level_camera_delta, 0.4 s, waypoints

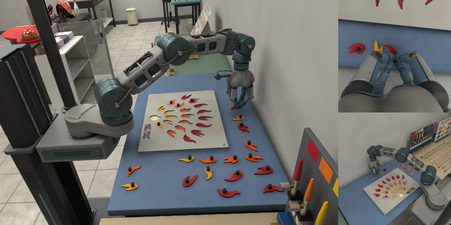R 252 591 977, 0 100 0, 66 0 75, 6, tips 0 -12 158, 12 0 158, 0 13 158, -13 0 157. Base. Camera 642, -5 53 85, 100 9 0

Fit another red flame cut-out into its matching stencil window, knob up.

R447491471500419500494t500511494i483500490m500482490r515500492 B500500500
